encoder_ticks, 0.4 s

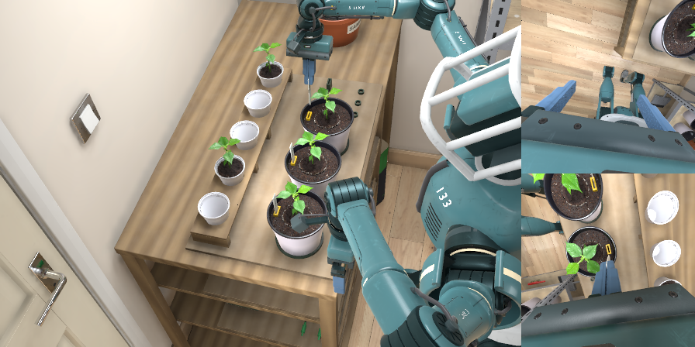R joints 112 62 -103 83 -69 94 -69, 489 -365 1076, 0 21 -98, 100 0 0, 0. L joints 163 43 -133 132 -43 75 -118, 280 177 1125, 0 0 -100, -1 -100 0, 110. Torso joints 402. Base. Camera 174 730 2111, 26 -57 -78, -95 -29 -11
3324,2751,877,2987,1260,3112,1268,0,3900,2542,537,3554,1555,2901,707,110,402,0,0,2048

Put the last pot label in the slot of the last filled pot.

3318,2745,878,2995,1260,3103,1279,0,3900,2543,537,3554,1554,2901,707,110,402,0,0,2048
